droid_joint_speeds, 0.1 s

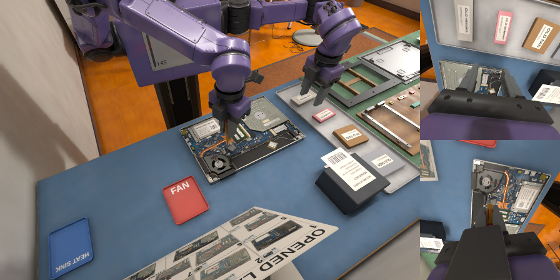R joints 140 -9 44 79 -1 -79 133, 482 56 936, 1 0 -100, -87 -49 0, 16. L joints 89 80 105 116 -38 -128 1, 428 360 921, 0 0 -100, 99 16 0, 50. Torso joints 632. Base. Camera 846 -97 1390, -60 16 -78, 31 95 -4

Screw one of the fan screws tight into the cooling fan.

[-0.41, 0.34, 0.51, 0.01, -0.62, -0.29, -1.79, 1.00, -0.01, 0.01, 0.00, 0.01, -0.02, 0.02, -0.01, 0.47, 0.006, 0.000, 0.000, 0.00]
